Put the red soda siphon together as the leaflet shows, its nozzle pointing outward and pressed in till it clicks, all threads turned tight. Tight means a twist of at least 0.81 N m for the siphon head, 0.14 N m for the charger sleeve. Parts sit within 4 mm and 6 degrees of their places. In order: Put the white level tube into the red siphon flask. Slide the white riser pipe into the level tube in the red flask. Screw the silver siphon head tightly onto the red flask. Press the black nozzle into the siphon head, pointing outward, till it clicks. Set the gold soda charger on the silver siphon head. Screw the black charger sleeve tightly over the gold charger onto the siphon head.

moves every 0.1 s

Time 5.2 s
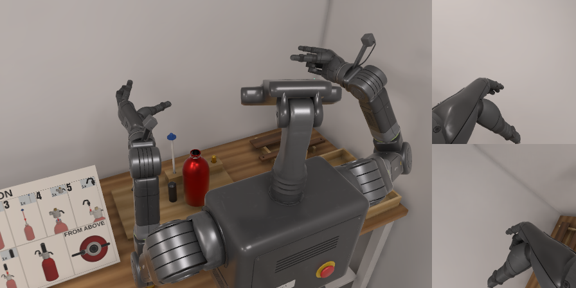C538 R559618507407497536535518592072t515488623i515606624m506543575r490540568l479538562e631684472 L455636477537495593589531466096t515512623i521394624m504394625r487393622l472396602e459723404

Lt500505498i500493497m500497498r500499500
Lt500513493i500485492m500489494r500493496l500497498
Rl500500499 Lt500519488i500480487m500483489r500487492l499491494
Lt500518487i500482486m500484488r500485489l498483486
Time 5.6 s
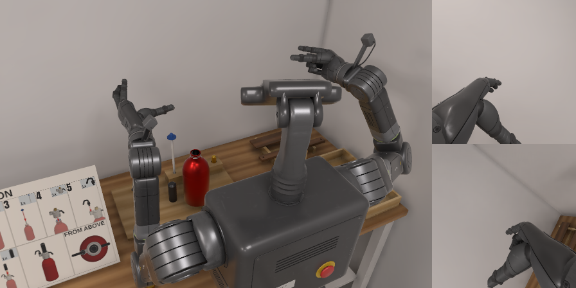C538 R559618507407497536535518592072t515488623i515606624m506543575r490540566l479539560e631684472 L455636477537495593589530466096t515528614i521378616m504380617r487383616l471390599e459723404

Lt499512490r500485488l498483484
Lt500505494i500494494m500492493
Lt500502497r500493494l499495494
hold
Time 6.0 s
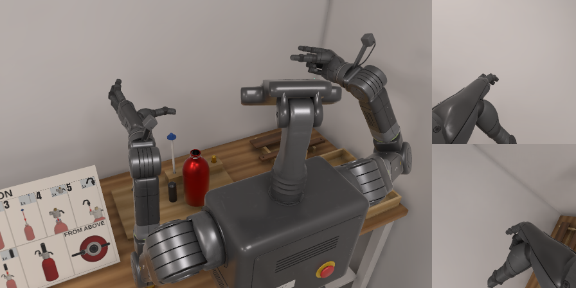C538 R559618507407497536535518592072t515488623i515606624m506543575r490540566l479539560e631684472 L455636477537495593589530466096t515536606i521370607m504370608r487370605l469376584e459723404

L500499499
L504497500500502502500
L513494502501505505500
L525491504502509509500e484492503
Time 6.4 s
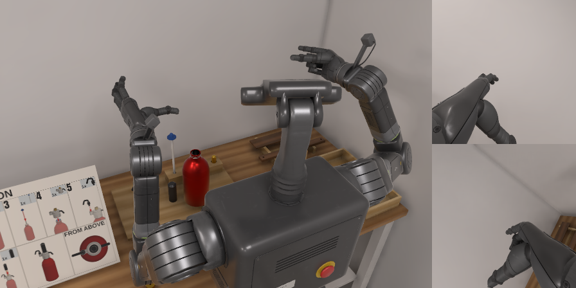C538 R559618507407497536535518592072t515488623i515606624m506543575r490540566l479539560e631684472 L458635478540496592587533464096t515536606i521370607m504370608r487369604l469375584e458722405

L538489505502513512500e476488505
L548490504502517516500e469483506
L555494503501520519500e465478506
L560502500499522521500e460472505
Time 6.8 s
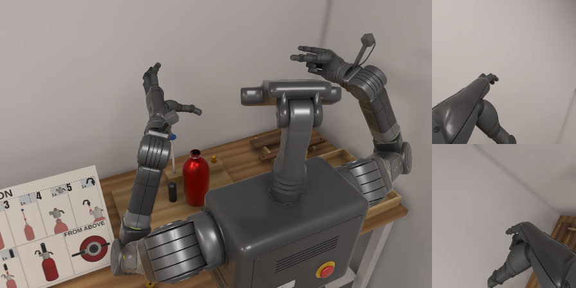C538 R559618507407497536535518592072t515488623i515606624m506543575r490540566l479539560e631684472 L477631480559506581568551447096t515536606i521370607m504370608r487369604l469375584e446716407

L561512497497524523500e456467503
L557524495494524523500e454462499
L548534493491523523500e453457496
L535544492488521522500e453453491
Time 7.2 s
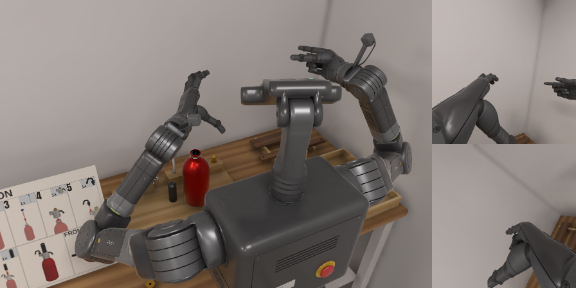C538 R559618507407497536535518592072t515488623i515606624m506543575r490540566l479539560e631684472 L504644479576538553524560424096t515536606i521370607m504370608r487369604l469375584e428701406

L519550491485518519500e455451485
L502552491482515516500e457449479
L486549492480510512500e461449474
L473545493480505507500e467451469
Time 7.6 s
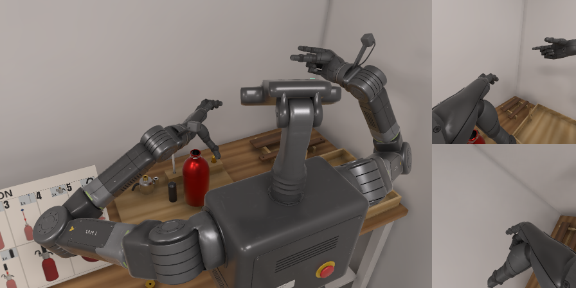C538 R558618507407497536535518592072t515488623i515606624m506543575r490540566l479539560e631684472 L504666475574562526498540408096t515536606i521370607m504370608r487369604l469375584e412681398

L463537495481500503500e472454465
L456530496482495500500e477460462
L453522496483492497500e482464462
L453516496486491495500e486470462
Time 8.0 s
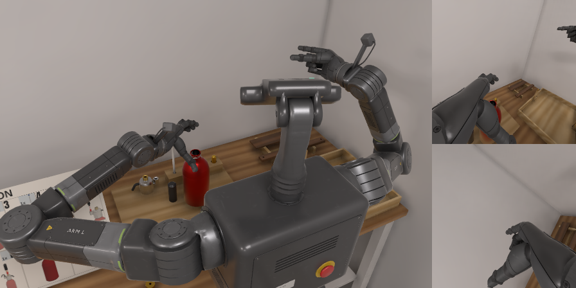C538 R558618507407497536535518592072t515488623i515606624m506543575r490540566l479539560e631684472 L486677472574565515506516401096t515536606i521370607m504370608r487369604l469375584e402664382

L455510497489490493500e491477466
L458506497491489492500e493482467
L464503497493490493500e496486473
L469502498495491494500e497489477
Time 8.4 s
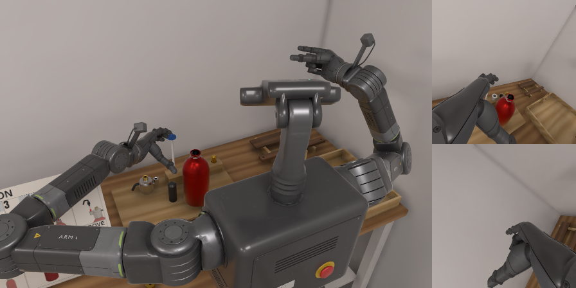C538 R558618507407497536535518592072t515488623i515606624m506543575r490540566l479539560e631684472 L470680470579558519521503402096t515536606i521370607m504370608r487369604l469375584e400656369

L478500498497493496500e499494484
L487500499498496497500e499497490
L495499499e500499496
hold
